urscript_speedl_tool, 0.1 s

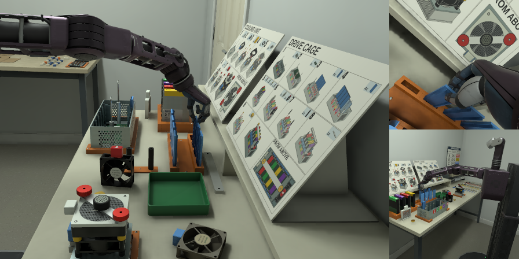R 30 348 960, -4 100 -1, 99 4 11, 1, tips 13 31 104, 20 44 105, 6 44 105, -8 34 52, -17 33 47. Base. Camera 458, 2 37 93, 100 -6 0

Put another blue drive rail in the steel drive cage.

speedl(in_tool([0.000, 0.000, -0.030, 0.00, 0.00, 0.00]), a=5)
rq_move(254)
set_thumb([0.000, 0.000, 0.000])
set_index([0.000, 0.000, 0.000])
set_middle([0.000, 0.000, 0.000])
set_ring([-0.005, 0.000, -0.009])
set_little([-0.001, 0.000, -0.014])
set_base([0.000, 0.000, 0.00])
